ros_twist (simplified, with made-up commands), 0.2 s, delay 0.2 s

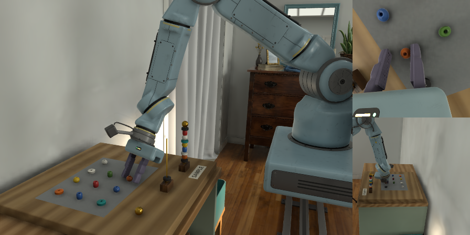R 516 279 801, 18 51 -84, 94 -34 0, 32. Base. Camera 135 881 1144, 36 -89 -26, -92 -38 1

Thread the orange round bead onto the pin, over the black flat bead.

twist: {linear: {x: 0.000, y: 0.000, z: -0.003}, angular: {x: 0.00, y: 0.00, z: 0.00}}
gripper: {position: 0.013}
cmd_vel: {linear: {x: 0.000, y: 0.000}, angular: {z: 0.00}}
